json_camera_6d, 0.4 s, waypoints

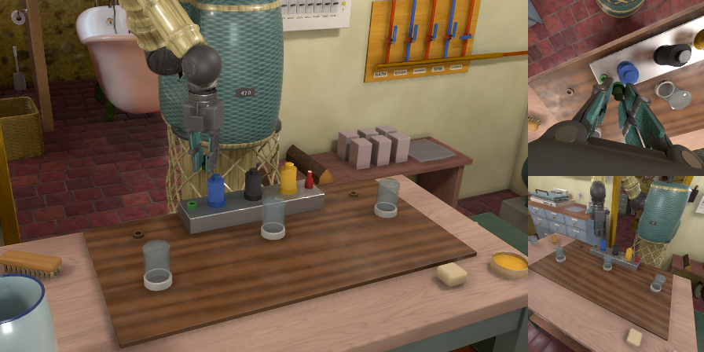R -139 -33 1367, -2 91 42, 97 12 -21, 20. Camera 731, 3 -91 -42
{"arm": {"position": [-0.139, -0.033, 1.367], "rotation": [0.239, -0.406, 0.882, 0.971, 0.118, -0.208], "gripper": 0.020}}

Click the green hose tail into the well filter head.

{"arm": {"position": [-0.178, 0.030, 1.375], "rotation": [0.340, -0.385, 0.858, 0.940, 0.163, -0.300], "gripper": 0.009}}
